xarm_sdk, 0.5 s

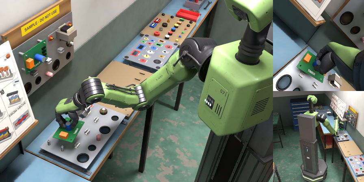R 470 -350 118, -8 -4 -100, 69 -72 -2, 14, tips 15 30 124, 24 60 125, 6 58 125, -10 43 56. Base. Camera 747 494 1011, -43 -64 -63, -86 50 8
arm.set_servo_cartesian([469.6, -350.2, 117.8, -178.7, 4.7, 43.7])
arm.set_gripper_position(123)
arm.move_thumb(15.3, 30.2, 124.1)
arm.move_index(23.6, 60.3, 125.1)
arm.move_middle(6.4, 57.9, 125.3)
arm.move_ring(-9.9, 42.8, 56.0)
base.move(0.0, 0.0, 0.0)

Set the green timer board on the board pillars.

arm.set_servo_cartesian([468.8, -351.6, 117.7, -178.7, 4.6, 43.7])
arm.set_gripper_position(0)
arm.move_thumb(16.0, 45.7, 120.0)
arm.move_index(22.6, 52.3, 122.4)
arm.move_middle(6.0, 51.5, 122.3)
arm.move_ring(-9.9, 42.1, 55.7)
base.move(0.0, 0.0, 3.3)
